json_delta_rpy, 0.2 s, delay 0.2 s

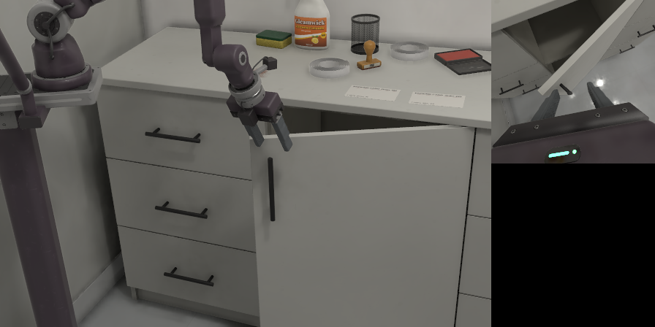R 555 -21 808, 32 29 -90, 79 -61 8, 65. Camera 441 -1459 1518, 3 88 -47, 100 -6 -5

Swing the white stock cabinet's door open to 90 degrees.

{"arm": {"position": {"x": 7.4, "y": 19.4, "z": 0.5}, "rotation": {"roll": -1.1, "pitch": -0.6, "yaw": -7.3}}}
